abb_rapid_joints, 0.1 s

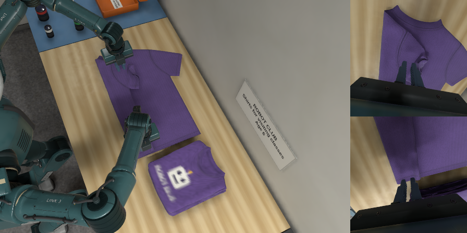R joints 120 35 -124 101 -73 69 -33, 480 -170 56, 9 0 -100, 100 0 9, 12. L joints 116 33 -122 89 -72 71 -42, 527 185 58, 9 0 -100, 100 0 9, 12. Torso joints 257. Base. Camera 304 -566 1134, 27 38 -88, 90 -42 10
T_ROB_R: MoveAbsJ [119.8,35.2,-124.0,101.2,-72.7,68.6,-33.1], vmax, fine, tool0;
T_ROB_R: g_MoveTo 12.0;
T_ROB_L: MoveAbsJ [115.8,33.1,-122.1,89.4,-71.6,70.7,-42.0], vmax, fine, tool0;
T_ROB_L: g_MoveTo 12.2;
Set_torso [257.2];
Set_base [0.0,0.0,0.0];

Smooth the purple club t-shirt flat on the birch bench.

T_ROB_R: MoveAbsJ [118.2,35.6,-125.4,103.6,-76.8,65.2,-30.2], vmax, fine, tool0;
T_ROB_L: MoveAbsJ [113.9,33.7,-123.3,91.4,-74.8,67.1,-39.9], vmax, fine, tool0;
